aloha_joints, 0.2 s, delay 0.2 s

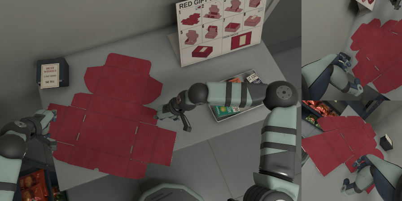R joints 102 43 70 109 55 -2 -82, 454 -147 84, -14 -24 -96, 50 82 -28, 26, tips 13 13 91, 13 65 91, 5 37 62, -9 34 55. L joints 134 40 43 90 45 -23 -69, 561 248 233, -11 12 -99, -82 54 16, 26, tips 13 -12 91, 13 -66 92, 5 -37 62, -9 -34 55. Torso joints 787. Base. Camera 239 54 1038, 31 -17 -93, -44 -90 2
[2.341, 0.694, 0.751, 1.572, 0.779, -0.409, -1.204, 0.33, 0.013, -0.012, 0.091, 0.013, -0.066, 0.092, 0.005, -0.037, 0.062, -0.009, -0.034, 0.055, 1.783, 0.752, 1.222, 1.907, 0.964, -0.029, -1.439, 0.32, 0.013, 0.013, 0.091, 0.013, 0.065, 0.091, 0.005, 0.037, 0.062, -0.009, 0.034, 0.055, 0.787, 0.000, 0.000, 0.000]

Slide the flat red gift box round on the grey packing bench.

[2.122, 0.704, 0.605, 1.384, 0.578, -0.528, -1.542, 0.34, 0.013, -0.011, 0.091, 0.013, -0.066, 0.091, 0.005, -0.037, 0.062, -0.008, -0.034, 0.056, 1.749, 0.744, 1.201, 1.889, 0.929, -0.002, -1.460, 0.34, 0.013, 0.011, 0.091, 0.013, 0.067, 0.091, 0.005, 0.036, 0.062, -0.009, 0.034, 0.056, 0.787, 0.000, 0.000, 0.000]
